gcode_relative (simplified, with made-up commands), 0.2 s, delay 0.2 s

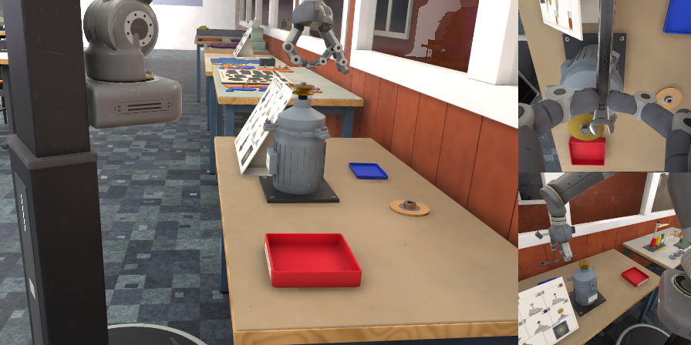R 633 69 350, 0 0 -100, 85 -53 0, 6, tips 0 -18 158, 30 98 175, 0 12 160, -30 98 175. Base. Camera -317 -1035 488, 55 77 -31, 82 -57 4

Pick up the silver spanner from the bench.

G91 G1 X-15.2 Y-23.7 Z-2.0 A0.0 B0.0 C0.0 S0.0
